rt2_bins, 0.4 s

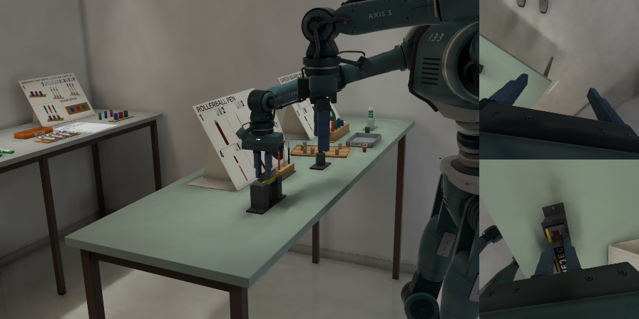R 552 -34 97, 0 0 -100, 91 -41 0, 19. L 419 407 306, 0 0 -100, 0 100 0, 110. Base. Camera 487 1412 543, 9 -96 -27, -100 -8 -4

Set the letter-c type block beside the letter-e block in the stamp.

0 128 127 128 130 128 128 177 128 128 128 128 128 128 0 128 128 128
